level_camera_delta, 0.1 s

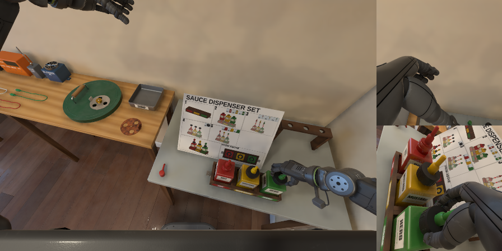R 350 620 188, 1 100 -1, -66 1 75, 40, tips 12 13 104, 20 65 105, 5 66 105, -8 34 53, -18 33 48. L -143 158 436, 81 58 7, 11 -2 -99, 81, tips 13 10 103, 18 -89 104, 3 -89 105, -11 -90 102, -24 -88 86. Base. Head 0 55. Camera 768, 0 82 57, 100 0 0

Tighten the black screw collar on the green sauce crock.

R502500500502556500485t504531491i498483496m500484495r500500498l501500499 L502500500500500500500 B500500500
